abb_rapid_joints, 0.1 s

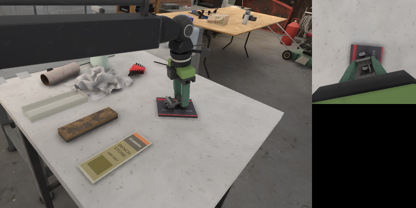R joints 57 374 -2 -79 13, 557 -795 39, 7 -18 -98, -94 -34 0, 47. Torso joints 721. Camera -84 -641 433, 83 -8 -55, -3 -99 10
MoveAbsJ [56.8,374.1,-2.5,-79.1,13.4], vmax, fine, tool0;
g_MoveTo 47.0;
Set_torso [720.8];

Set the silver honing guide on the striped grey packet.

g_MoveTo 33.5;
Set_torso [713.1];
